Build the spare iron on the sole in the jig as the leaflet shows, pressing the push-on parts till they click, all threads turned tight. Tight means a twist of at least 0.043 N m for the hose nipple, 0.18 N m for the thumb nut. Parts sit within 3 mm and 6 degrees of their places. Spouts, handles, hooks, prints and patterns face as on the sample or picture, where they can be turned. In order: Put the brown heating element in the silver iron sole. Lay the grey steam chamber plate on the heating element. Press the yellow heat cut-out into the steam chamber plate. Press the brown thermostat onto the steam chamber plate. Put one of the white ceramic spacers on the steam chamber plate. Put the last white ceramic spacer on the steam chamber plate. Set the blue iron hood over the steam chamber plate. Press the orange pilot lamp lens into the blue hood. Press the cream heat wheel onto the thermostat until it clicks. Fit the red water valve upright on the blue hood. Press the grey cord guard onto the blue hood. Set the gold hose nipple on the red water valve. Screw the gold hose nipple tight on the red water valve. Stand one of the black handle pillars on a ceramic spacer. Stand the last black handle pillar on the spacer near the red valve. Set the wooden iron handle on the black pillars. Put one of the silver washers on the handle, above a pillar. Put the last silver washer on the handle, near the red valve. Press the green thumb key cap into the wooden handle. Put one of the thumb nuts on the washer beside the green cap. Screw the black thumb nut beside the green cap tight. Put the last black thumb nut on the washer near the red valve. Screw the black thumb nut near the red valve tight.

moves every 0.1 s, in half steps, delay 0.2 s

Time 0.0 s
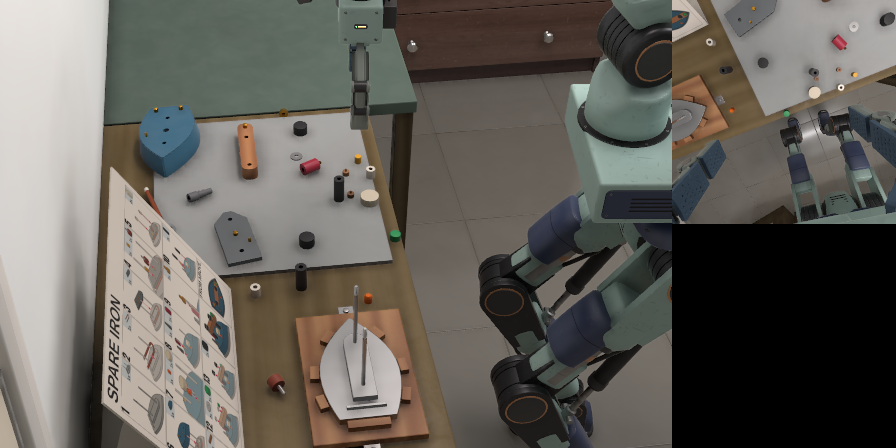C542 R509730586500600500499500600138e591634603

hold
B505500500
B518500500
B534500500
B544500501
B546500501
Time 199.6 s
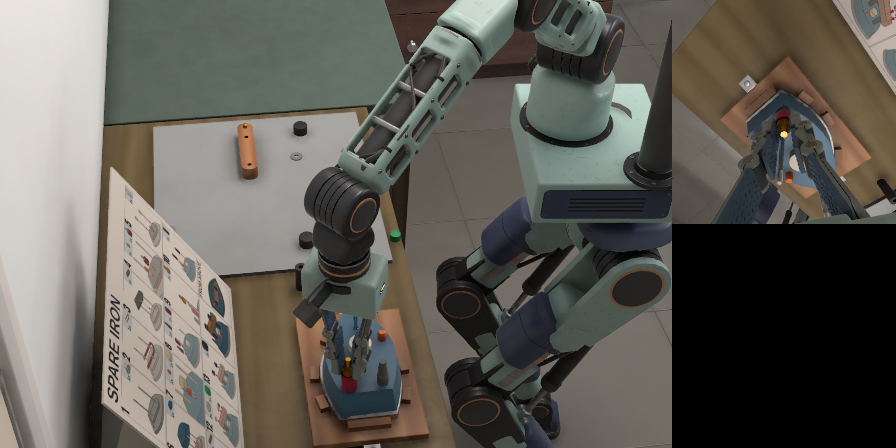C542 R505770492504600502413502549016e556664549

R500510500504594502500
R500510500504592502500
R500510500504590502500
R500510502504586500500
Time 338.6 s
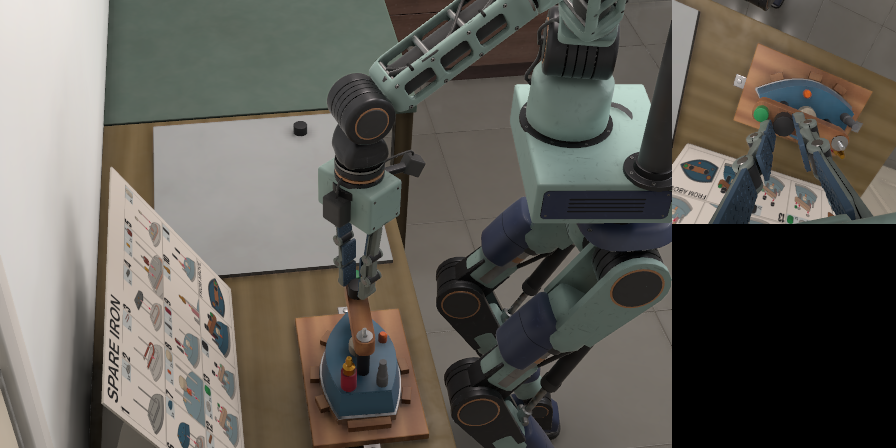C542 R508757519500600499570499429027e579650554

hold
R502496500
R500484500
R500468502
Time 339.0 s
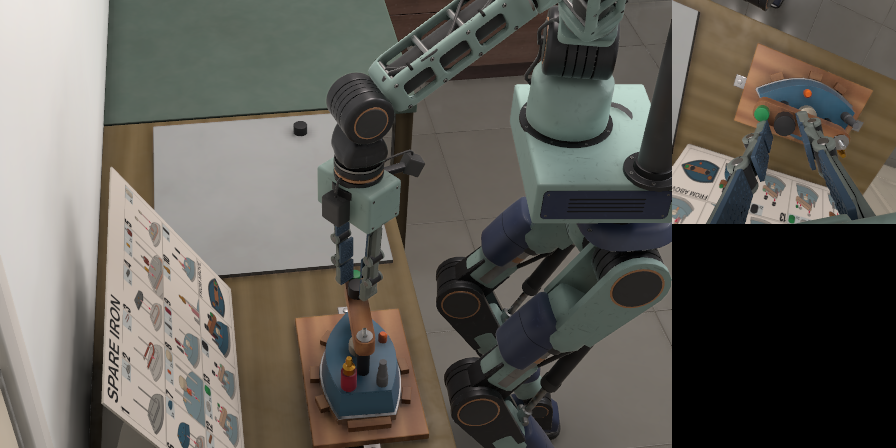C542 R508757519500600499570499428033e579650554

R500454504
R498454520500492500500
R492470543500484500500
R486494568502476500500
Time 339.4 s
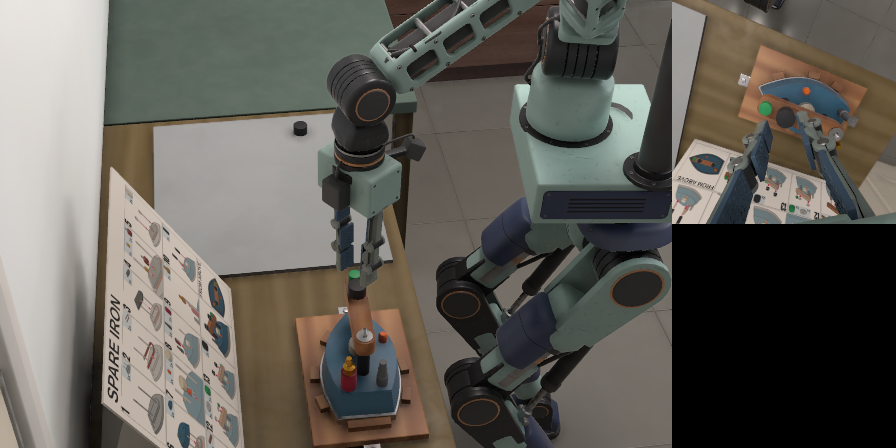C542 R507749521500600499571500430033e581647558

R484514588502468500500e489482535
R482526602500464500500e486482538
R482526604500464500500
R482526602502464500507
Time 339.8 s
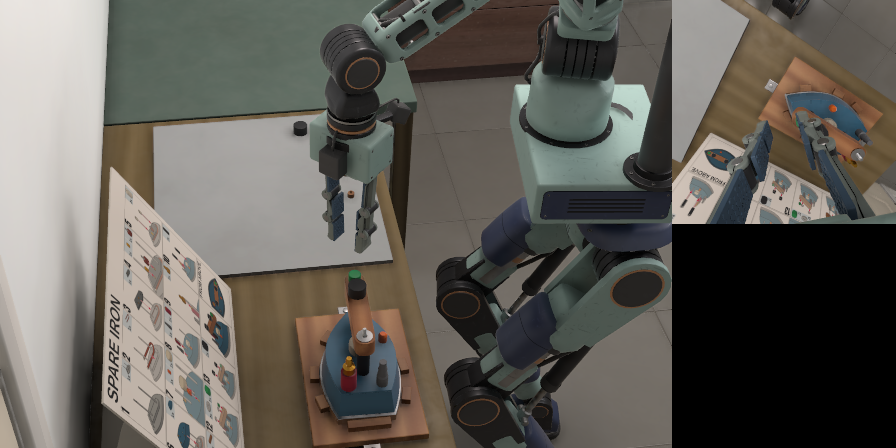C542 R504750539500600499585500447033e578642566

R482528602502462500500
R480528606500462500500
R482528606500462500500
R482528602502462500500
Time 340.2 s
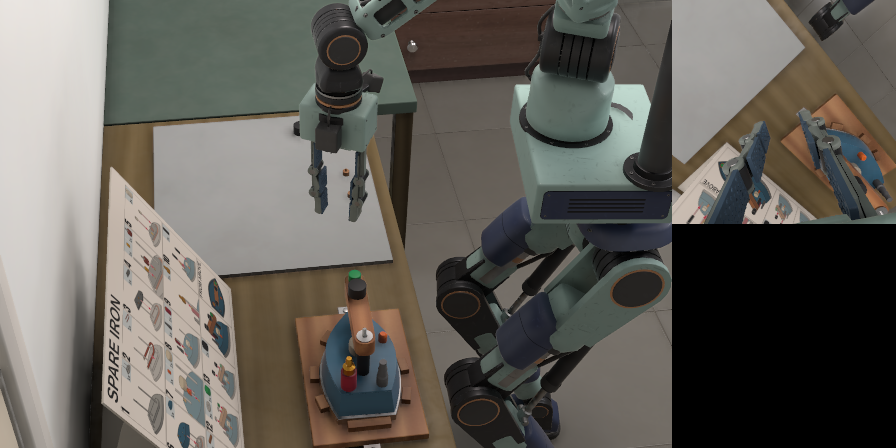C542 R500756561500600499596499473040e573639575

R482528604502462500500
R482526604500462500500
R480526604500462502500
R480528604502462502500
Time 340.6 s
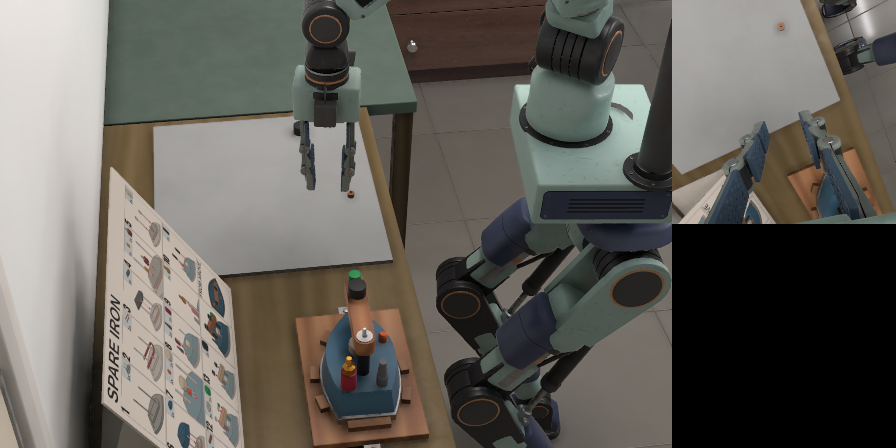C542 R496762584501600499600499501040e565639582

R482528602502462500500
R482528606502462500500
R480528604500462502500
R480528604500462502500
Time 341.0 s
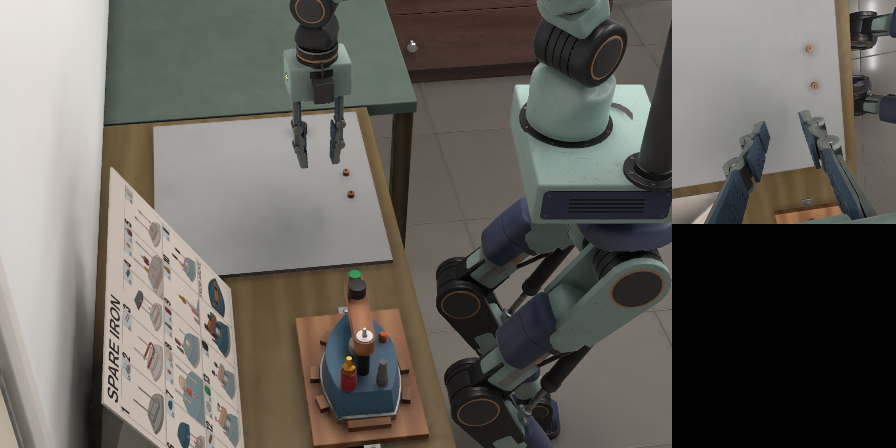C542 R492768606501600500596499529040e556641588

R482528604502462500500
R482526602502462500500e450522541
R482526602500462502500e452524547
R482528604500464502500
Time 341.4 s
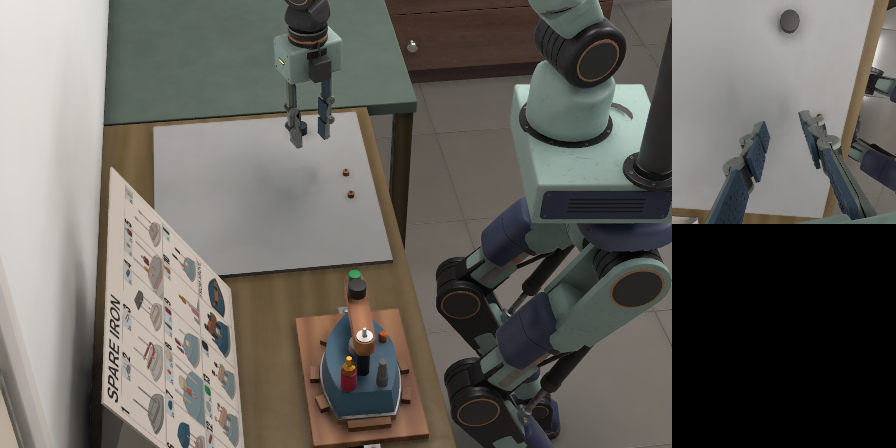C542 R488774629501600500584499554040e544645598

R483526598500466500500
R486522582502470500500
R489516557502478502500
R493508531502488502500
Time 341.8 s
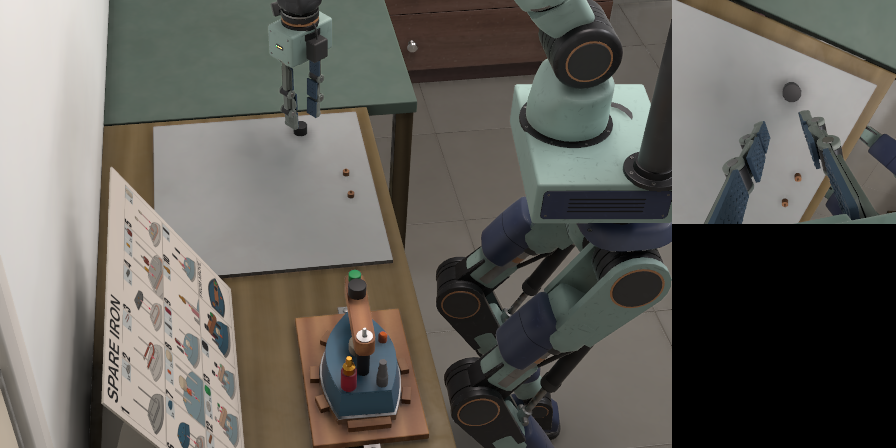C542 R485780650501600500568499574040e535651610

R497502512
hold
hold
R500500500500500500500
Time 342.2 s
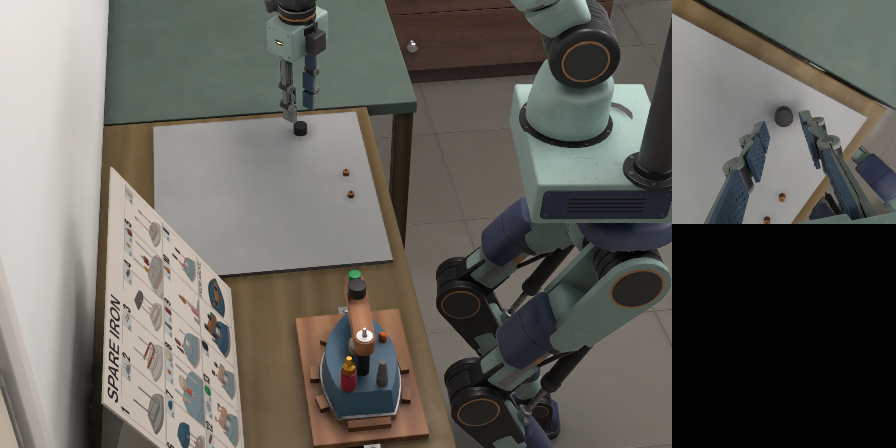C542 R484781654500600500563499577040e534652612

R500502500
R500510500
R500520498
R500532498
R500538500
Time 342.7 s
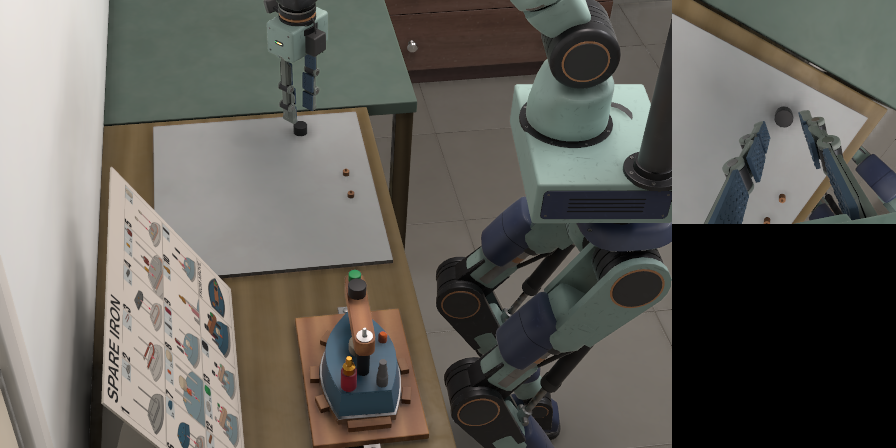C542 R484782654500600500563499577040e533653613

R502530500
R502518502
R500506500
hold
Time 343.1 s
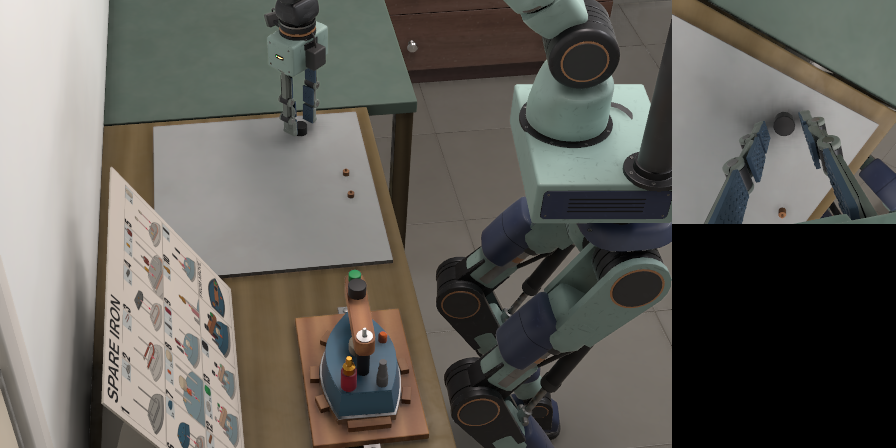C542 R484789654501600500563499577040e530656614

R498500498500500500473
hold
R500500500
hold
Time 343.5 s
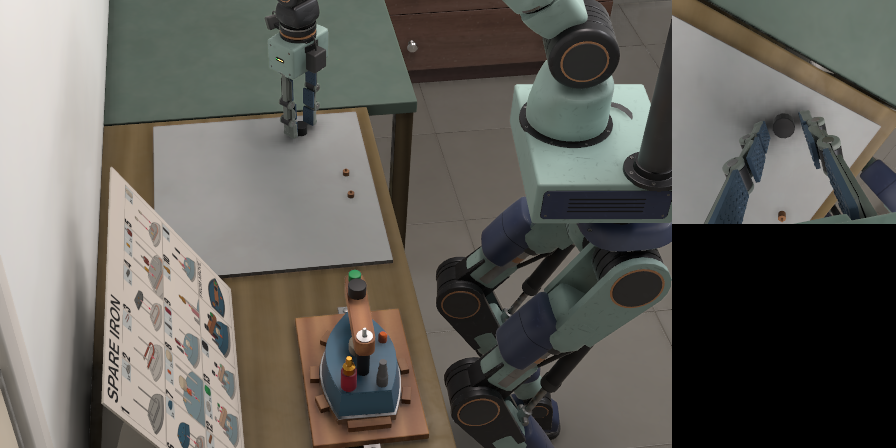C542 R484790654501600500563499577036e530656614

hold
hold
hold
hold
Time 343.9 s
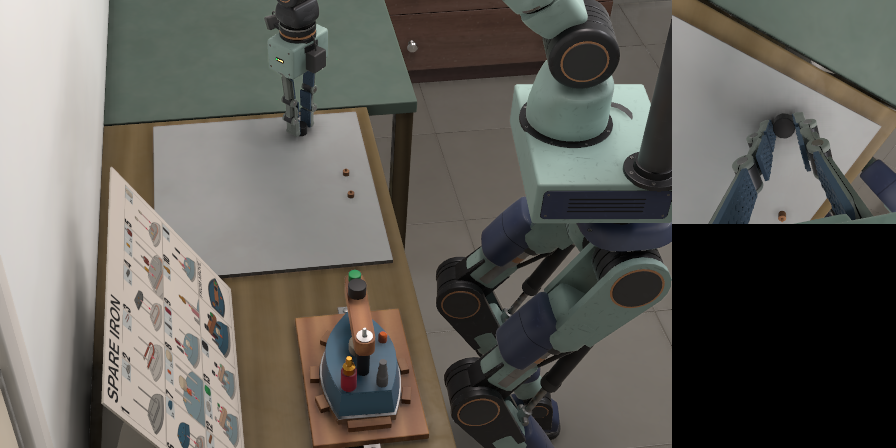C542 R484790654501600500563499577025e530656614

R500492500
R502480496500498500500
R504468482500494500500
R507462465500488500500
R512464439500478500500
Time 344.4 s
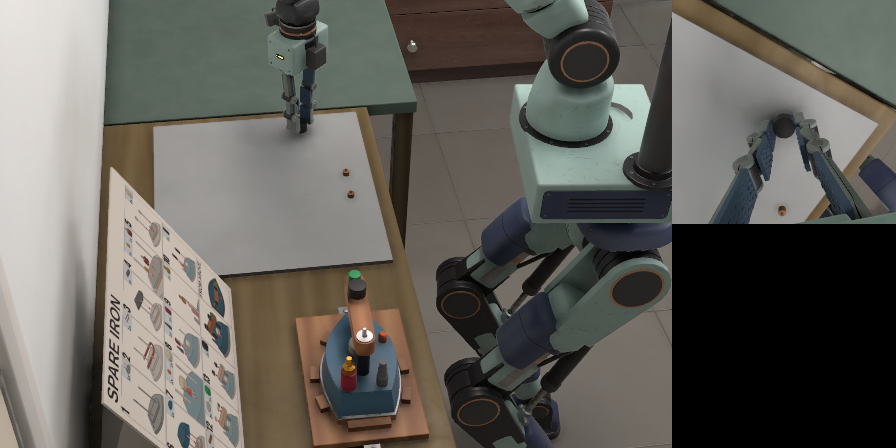C542 R484786652500600500562500579025e532654612

R514468414500470500500
R516470400500466500500
R518472396500464498500
R518472394500462498500
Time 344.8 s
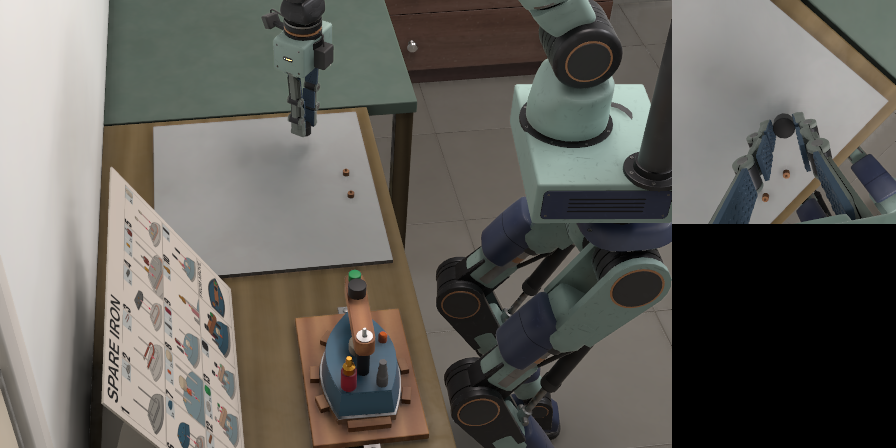C542 R487779635499600501545499589025e542646605

R518472396498464498500
R520472396498464498500
R520472394500464498500
R518474396500464500500
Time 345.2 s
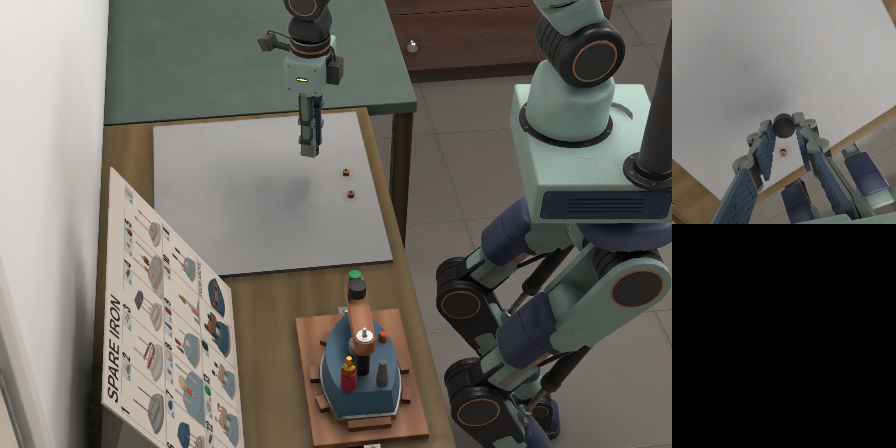C542 R491772612500600501518499598025e552641599

R516474394498464500500
R518472398498464498500
R518472396498462498500
R518474396500464500500
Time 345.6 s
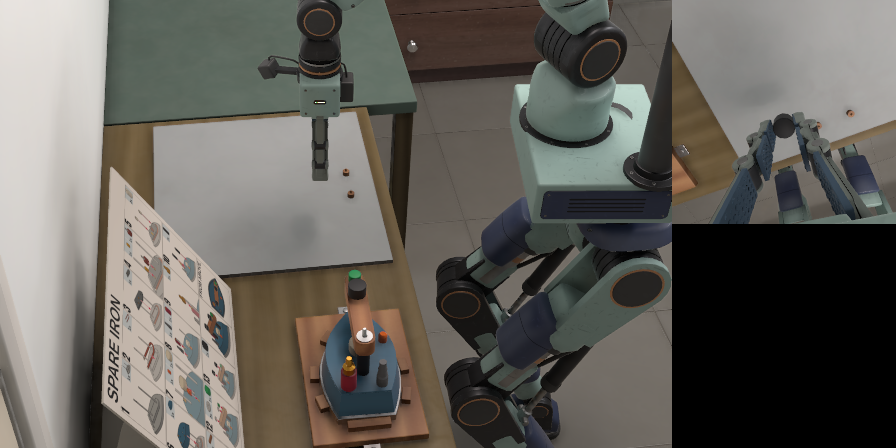C542 R495767590500600501491499600025e560638594

R518472394500464500500e522498474
R518472394498464500500
R518472394498464498500
R518472396498464498500
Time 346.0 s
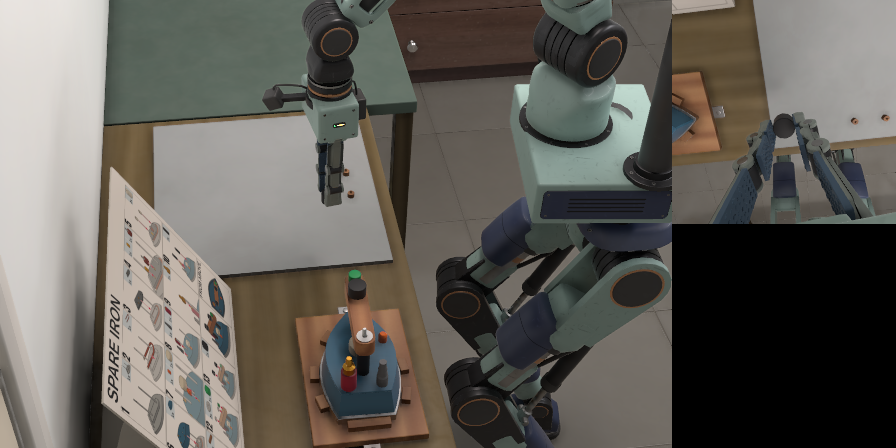C542 R499761567500600501464499593025e565637589

R518474396500464500500
R518474394500462500500
R518474396498464500500
R518472396498464500500
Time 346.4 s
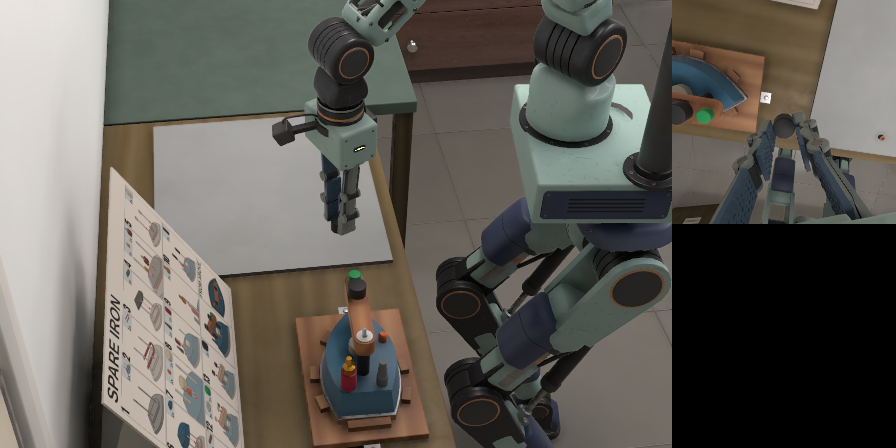C542 R503755544500600502440499580025e565638584

R518472396498464500500
R518472394500462498500
R518474396500464498500
R516476400498466500500
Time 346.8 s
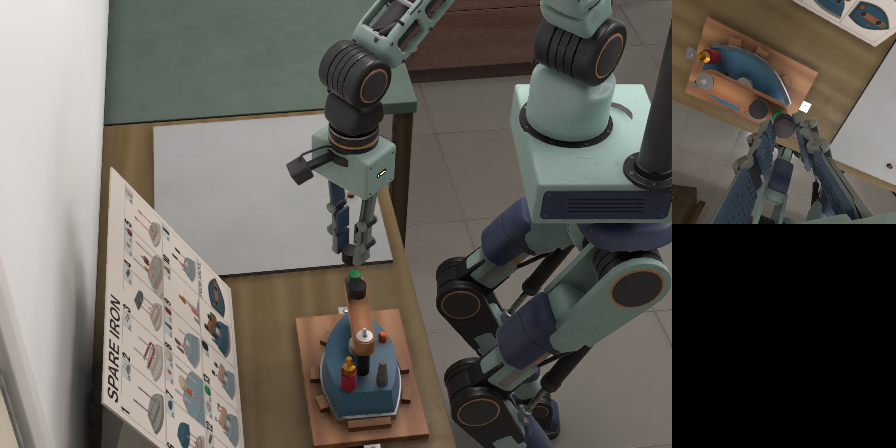C542 R506748522500600501421499561025e563642576

R517482404498468500500
R513498428498476500500
R507514451498482500500
R504520478
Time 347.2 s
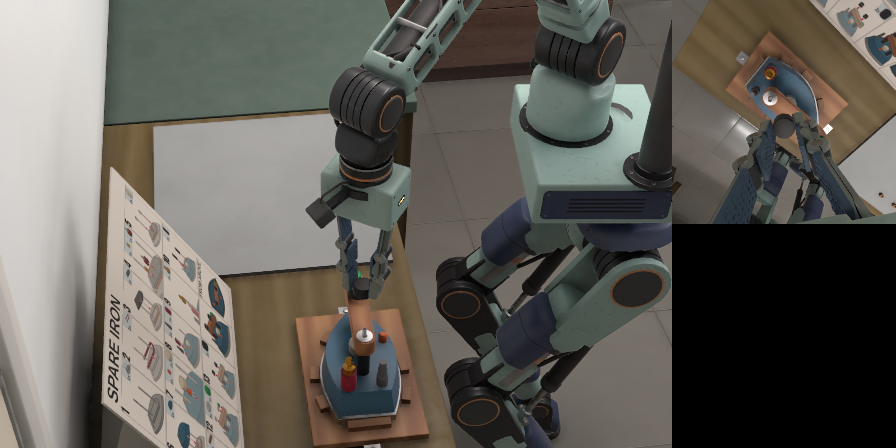C542 R510745502500600501409499541025e560647567

R501520494e503506490
R500512500
hold
hold
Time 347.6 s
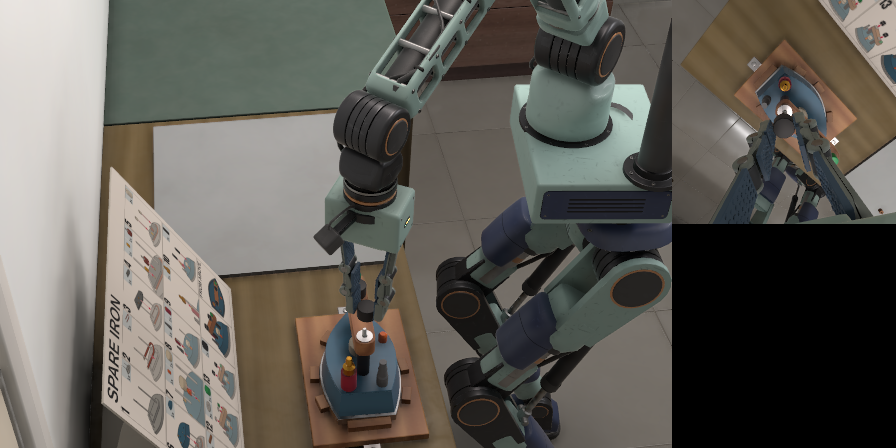C542 R510749499500600501407500537025e560649564

R500508500
R498516500500502500500
R498524500500504500500
R498526500498504500500
R500522500
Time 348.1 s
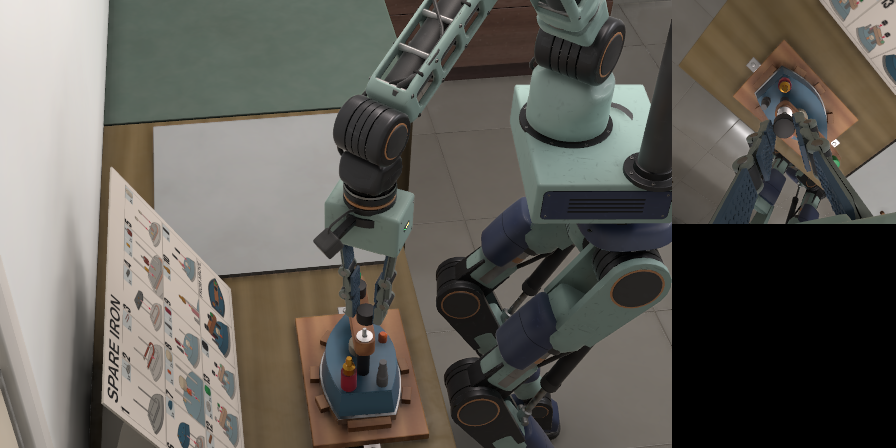C542 R510751499500600501408500538025e559650564

R500516500
R500514500
R500512500
R500508500
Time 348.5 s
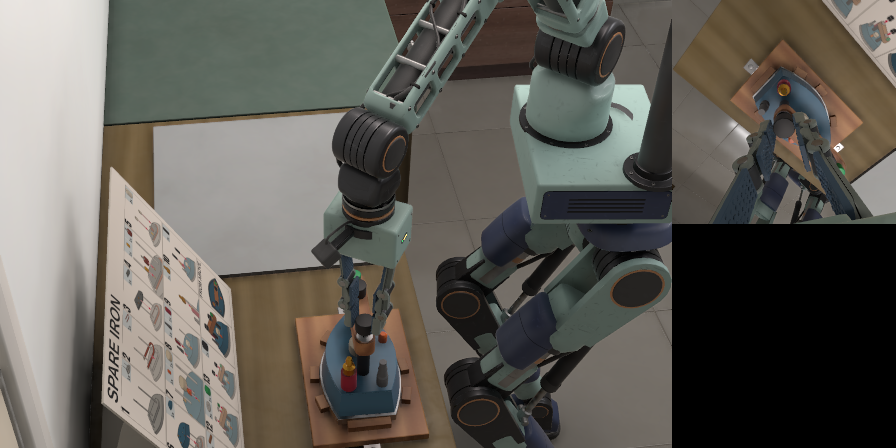C542 R510756499500600500408500540025e559651563

R500506500
hold
hold
R500502500500542500500
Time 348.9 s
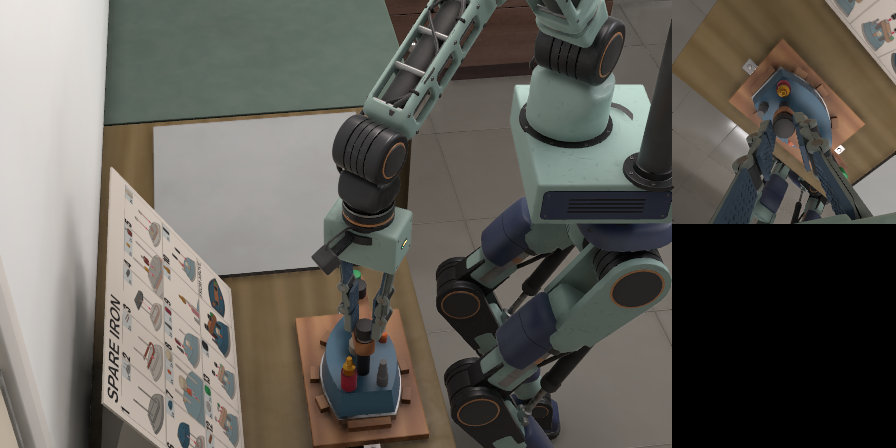C542 R510757499500600500408500540025e558651563

R500502500500582500500
R500502500500598500500
R500502500500600500500
R500502500500600500500
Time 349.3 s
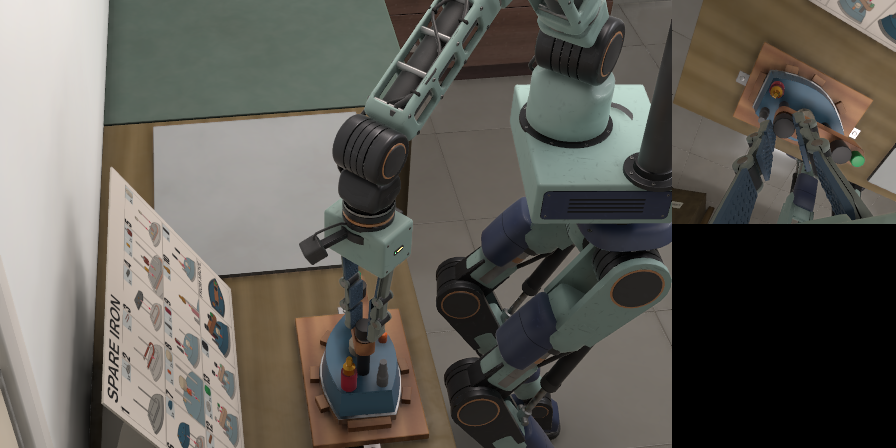C542 R510757499500600500437500578025e561651561

R500502500500598500500
R500502500500600500500
R500502500500600500500
R500502500500600500500
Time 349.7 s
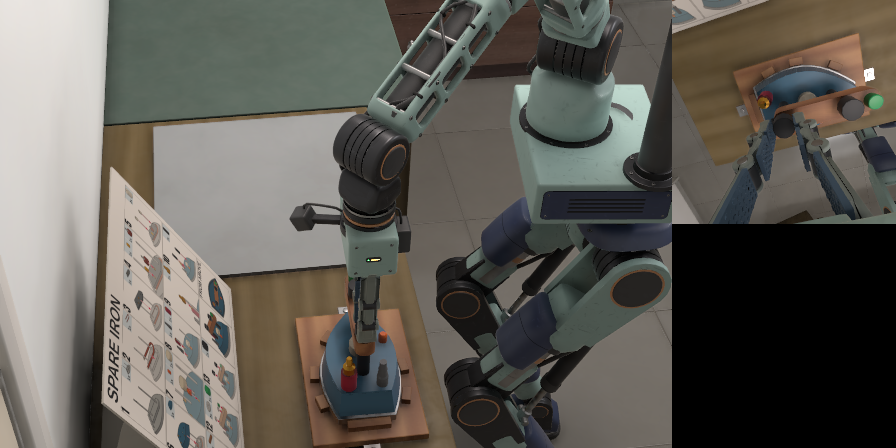C542 R510757499499600500507500600025e565652558

R500502500500600500500e522506480
R500502500500600500500
R500502500500600500500
R500500500500598500500
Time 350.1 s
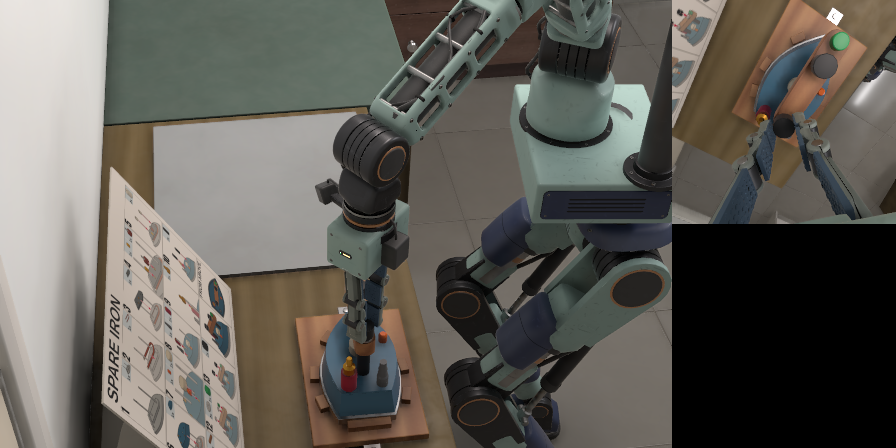C542 R510757499499600500573500569025e569653554

R500500500500600500500
R500500500500600500500
R500500500500600500500
R500500500500598500500e524512480
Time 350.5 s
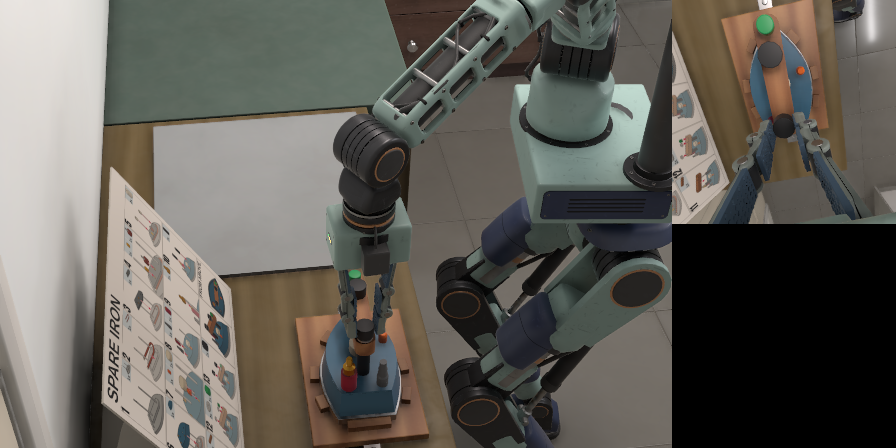C542 R510757499500600500600500501025e573654550

R500500500500594500500
R500500500500560500500
hold
hold
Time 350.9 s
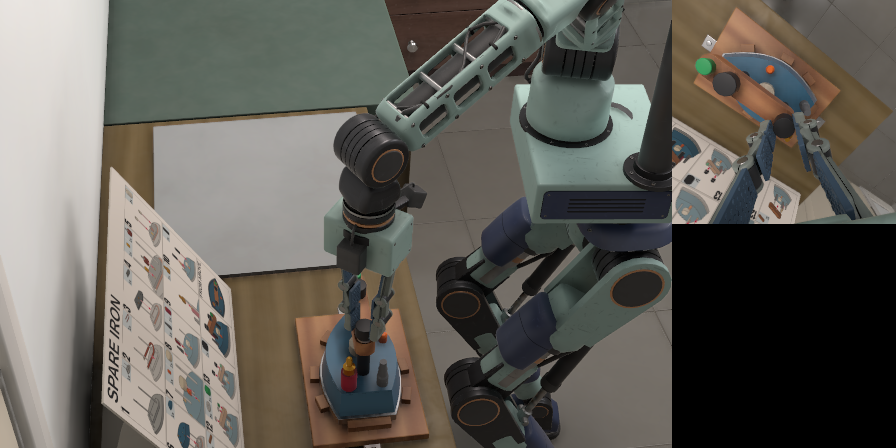C542 R510757499500600500582500443025e577657547

hold
R500500500500500500510
R500500500500500500508
hold
hold
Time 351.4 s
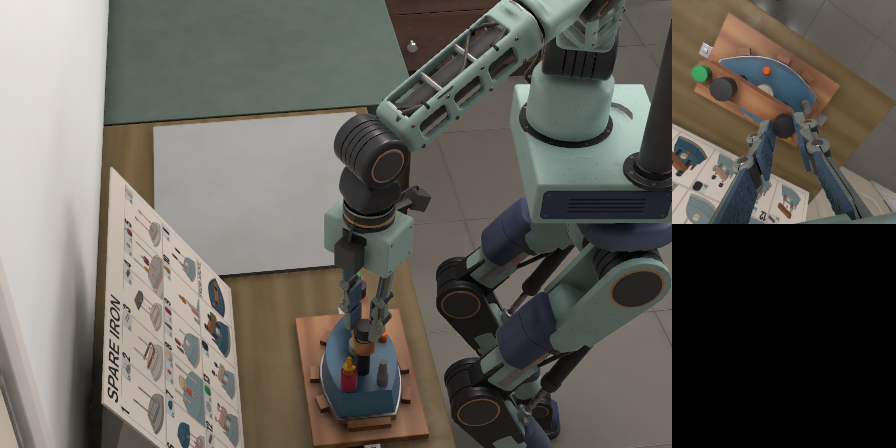C542 R510757499499600500581501442028e577657547

R500500500500476500500
R500500500500436500500
R500500500500406500500
R500500500500398500500
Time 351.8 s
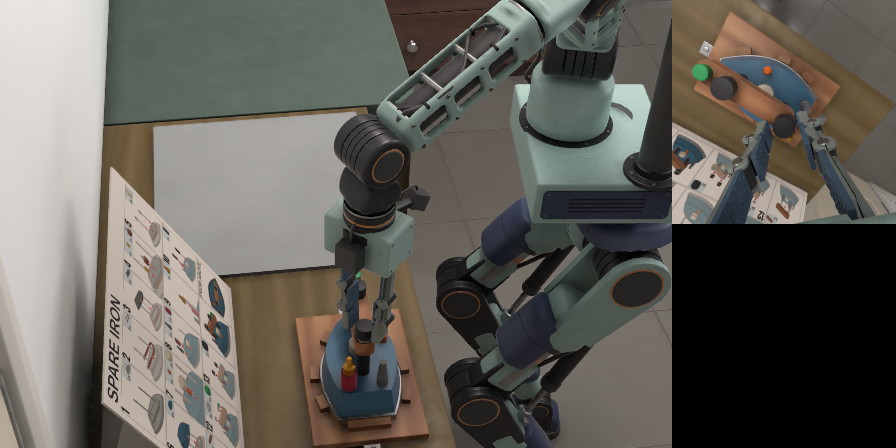C542 R510757499499600500588501453033e576656548

R500500500500394500500
R500500500500396500500
R500500500500396500500
R500500500500396500500
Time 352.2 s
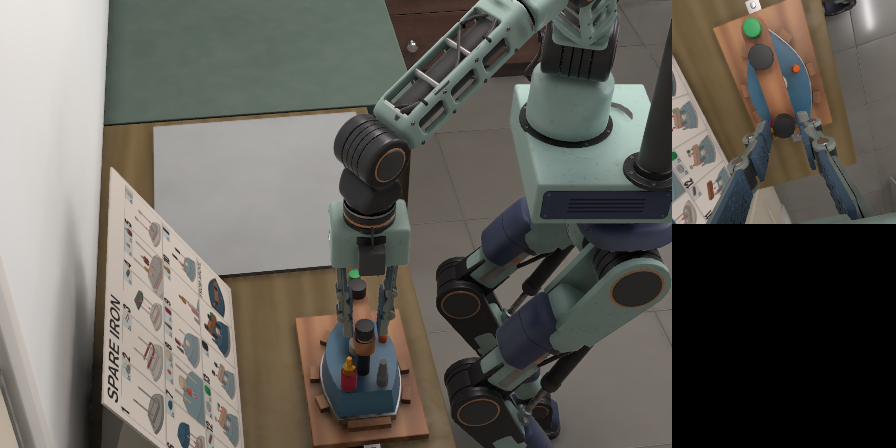C542 R510757499499600500596501528033e571654552

R500500500500396500500
R500500500500396500500e483496514
R500500500500396500500
R500500500500396500500
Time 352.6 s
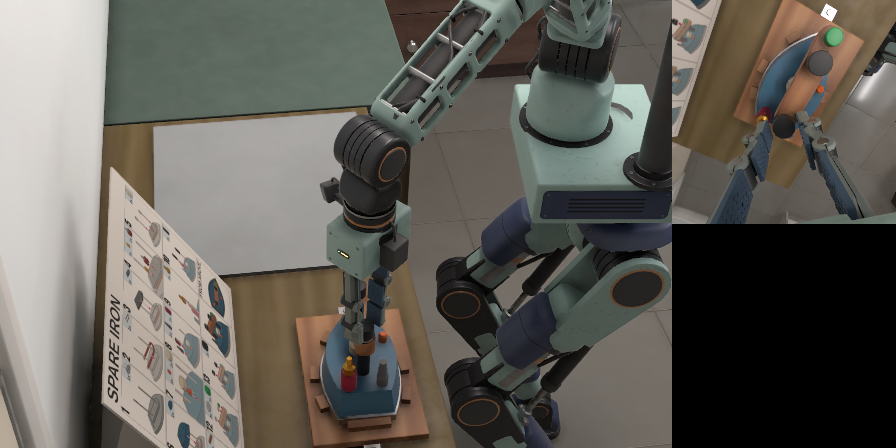C542 R510757499499600500549500587033e567652556

R498500500500398500500
R500500500500394500500
R500500500500396500500
R500500500500394500500
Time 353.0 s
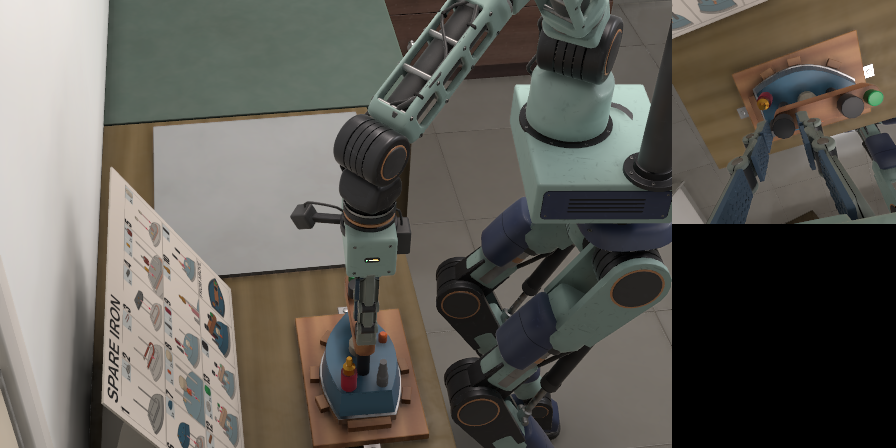C542 R510757499499600500474500597033e563651560

R500500500500396500500
R500500500500396500500
R500500500500396500500e485500510
R500500500500396500500
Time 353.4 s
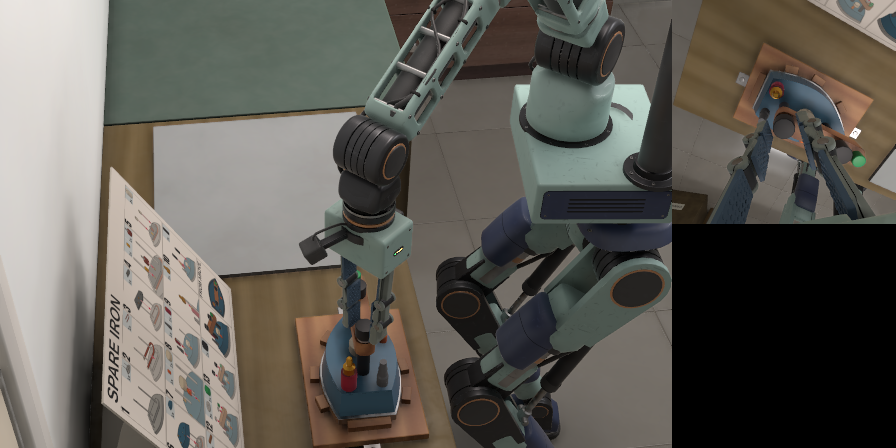C542 R510757499499600500413500550033e558651563

R502500500500396500500
R500500502500396502500
R500500500500396502500
R500500500500396500500
